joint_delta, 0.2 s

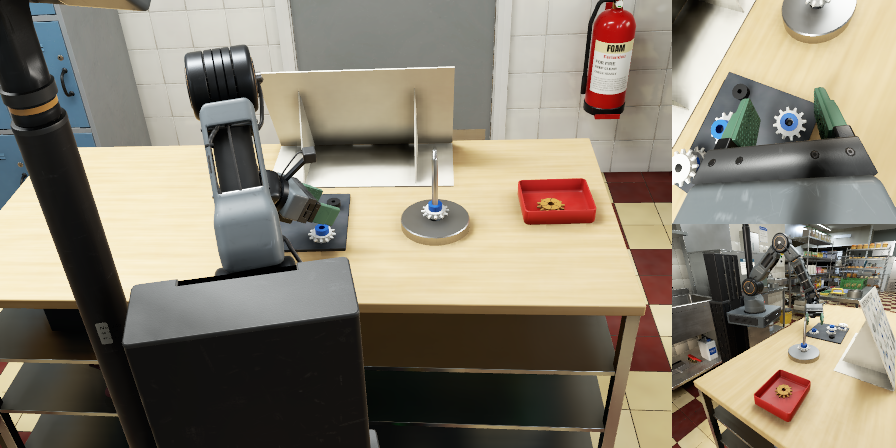R joints -4 34 118 -85 53 -34, 505 -115 922, 28 -77 -57, -94 -33 0, 68. Torso joints 509. Base. Camera -736 -67 1747, 82 -5 -57, -11 -99 -8

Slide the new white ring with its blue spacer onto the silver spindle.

R497519496493498518500 B500500500
